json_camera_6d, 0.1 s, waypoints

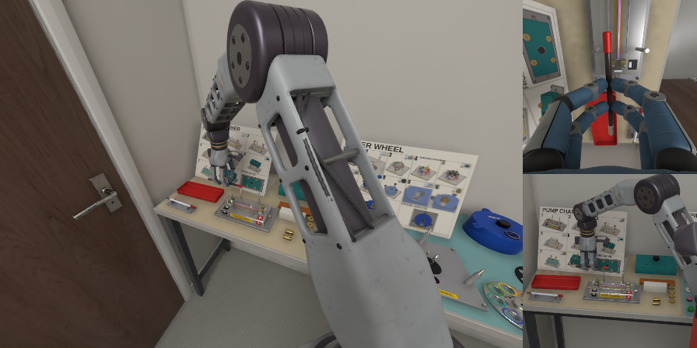R -149 29 716, 1 84 55, -36 51 -78, 2, tips 18 -10 146, 18 9 146, -18 9 146, -18 -9 146. Base. Head -18 33. Camera 541, 0 -84 -54
{"arm": {"position": [-0.149, 0.029, 0.716], "rotation": [0.935, 0.190, -0.300, -0.355, 0.512, -0.782], "gripper": 0.002, "thumb": [0.018, -0.010, 0.146], "index": [0.018, 0.009, 0.146], "middle": [-0.018, 0.009, 0.146], "ring": [-0.018, -0.009, 0.146]}, "base": [0.000, 0.000, 0.000], "head": [-0.319, 0.574]}

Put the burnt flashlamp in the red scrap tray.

{"arm": {"position": [-0.229, 0.005, 0.755], "rotation": [0.921, 0.216, -0.324, -0.390, 0.505, -0.770], "gripper": 0.000, "thumb": [0.018, 0.000, 0.141], "index": [0.018, -0.007, 0.139], "middle": [-0.018, -0.005, 0.140], "ring": [-0.018, 0.006, 0.139]}, "base": [0.000, 0.000, 0.000], "head": [-0.316, 0.574]}
